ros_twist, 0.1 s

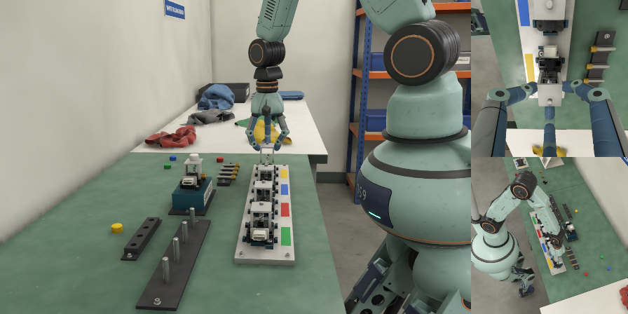R 221 -305 90, -2 -4 -100, 71 -70 1, 41, tips 0 -29 146, 26 14 146, -24 14 145. Base. Camera 471 773 364, -14 -95 -27, -99 15 -2

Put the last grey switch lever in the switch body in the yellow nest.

twist: {linear: {x: 0.001, y: -0.001, z: -0.028}, angular: {x: 0.00, y: 0.00, z: 0.00}}
gripper: {position: 0.027}
thumb: {thumb_x: 0.000, thumb_y: 0.000, thumb_z: 0.000}
index: {index_x: 0.000, index_y: 0.000, index_z: 0.000}
middle: {middle_x: 0.000, middle_y: 0.000, middle_z: 0.000}
cmd_vel: {linear: {x: 0.000, y: 0.000}, angular: {z: 0.00}}
